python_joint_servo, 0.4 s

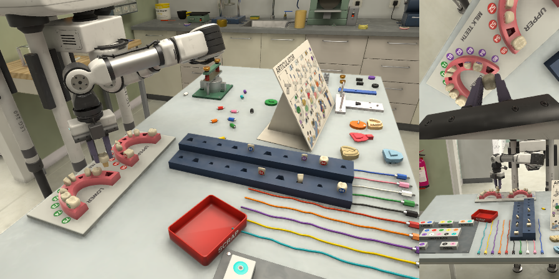R joints -9 108 79 139 -109 -84 -96, 372 -273 102, 1 0 -100, 58 81 1, 26. Torso joints 617. Base. Camera 904 -759 531, -34 79 -52, 93 37 -5
arm.servo_j([-0.150, 1.877, 1.374, 2.434, -1.909, -1.473, -1.673])
arm.gripper.move(0.026)
torso.move(0.617)
base.move(0.000, 0.000, 0.000)

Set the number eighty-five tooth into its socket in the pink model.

arm.servo_j([-0.156, 1.903, 1.378, 2.429, -1.930, -1.453, -2.410])
arm.gripper.move(0.000)
torso.move(0.616)
